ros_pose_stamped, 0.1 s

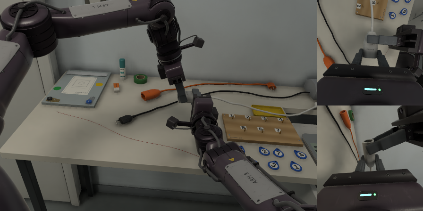R 676 283 131, 62 79 -1, 1 1 100, 27. L 645 309 140, 27 -21 -94, -62 -78 0, 41. Camera 132 -149 549, 56 62 -55, 76 -65 4
right_pose: {position: {x: 0.6764, y: 0.2835, z: 0.1309}, orientation: {x: 0.232, y: 0.672, z: 0.665, w: 0.228}}
right_gripper: {position: 0.0275}
left_pose: {position: {x: 0.6452, y: 0.3094, z: 0.1400}, orientation: {x: 0.930, y: -0.324, z: 0.165, w: 0.056}}
left_gripper: {position: 0.0414}

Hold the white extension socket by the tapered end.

right_pose: {position: {x: 0.6764, y: 0.2837, z: 0.1313}, orientation: {x: 0.232, y: 0.672, z: 0.665, w: 0.228}}
right_gripper: {position: 0.0000}
left_pose: {position: {x: 0.6451, y: 0.3091, z: 0.1401}, orientation: {x: 0.930, y: -0.324, z: 0.165, w: 0.057}}
left_gripper: {position: 0.0634}
